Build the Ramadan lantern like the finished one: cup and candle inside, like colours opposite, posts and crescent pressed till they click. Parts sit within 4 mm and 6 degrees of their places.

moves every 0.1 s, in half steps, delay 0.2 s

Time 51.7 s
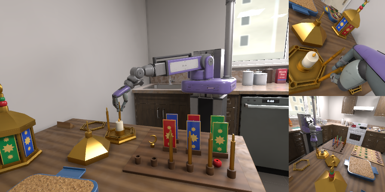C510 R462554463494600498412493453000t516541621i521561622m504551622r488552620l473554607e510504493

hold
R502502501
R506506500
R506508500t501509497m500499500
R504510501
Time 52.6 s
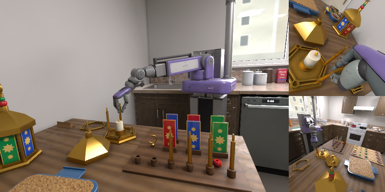C510 R463556462494600498412493453000t516541621i521561622m504550622r488552620l473554607e510506493

hold
R500500500
hold
hold
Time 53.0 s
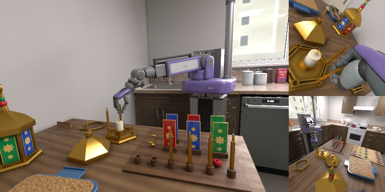C510 R463557462494600498412493453000t516541622i521561622m504550622r488552620l473554607e510506493

R499502502
R501508503t500507498i500494499
Rt500502499i500498500
Rt500499500i500501500m500501500
R500500500r500501500l500501500
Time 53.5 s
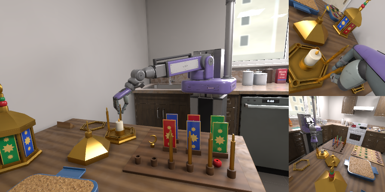C510 R463558462494600498412493453000t515541622i521561622m504550622r488552620l473554607e510507493

Rt500499500i500501500m500502500r500502500l500502500
Rt500499500r500502500
Rt500497500i499503500m500504500r500504500l500504501
Rt500493500i499507500m500511501r500508500l499508501
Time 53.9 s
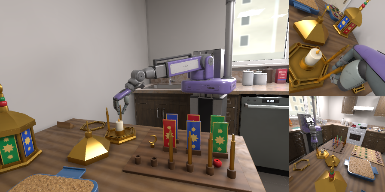C510 R463558462494600498412493453003t515539622i521563623m504551622r488553620l473555607e510507493

Rt500492500i500508500m500515501r500508500l500508501
Ri501504500m500510501r500509500l501506500
Ri501500500
Rt500498500i500497500l500503500
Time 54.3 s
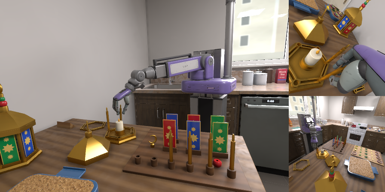C510 R463558462494600498412493453017t515533622i520569623m504561622r488560620l472562608e510507493

R499500502i500497500
R491514497i500497500l499502500
R482530491i500497500
R484544492i500498500l500501500
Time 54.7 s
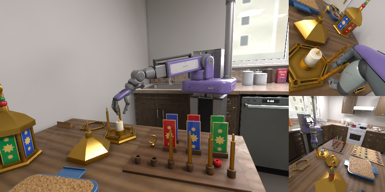C510 R463559462494600498412493453022t515530622i521568623m504566623r488566620l473566608e510508493

R493546497
R500538500
R502528501
R502520501
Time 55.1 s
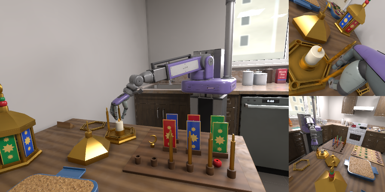C510 R460566461494600498412493453021t515530622i521565623m504566623r488566620l473567608e507514491

R501524503
R499528502
R499532502
hold
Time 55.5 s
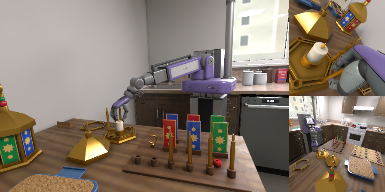C510 R461569461493600498412493453021t515529622i521565623m504566623r488566620l473568608e508517491

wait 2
R500532500
hold
R499534502
hold
